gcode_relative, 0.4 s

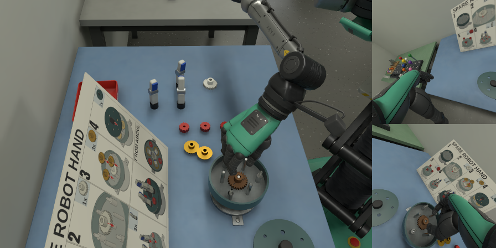R 529 -165 125, 0 0 -100, 99 -16 0, 14, tips 15 27 124, 15 67 125, 6 44 74, -10 40 66, -22 39 60. L 543 178 242, 0 0 -100, -100 0 0, 96, tips 15 12 123, 21 -106 124, 4 -106 125, -12 -107 122, -28 -104 102. Base. Camera 849 8 686, -42 -46 -78, -75 66 2

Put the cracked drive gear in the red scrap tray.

T1 G91 G1 X0.4 Y-0.9 Z-18.7 A0.0 B0.0 C-0.6 S13.9
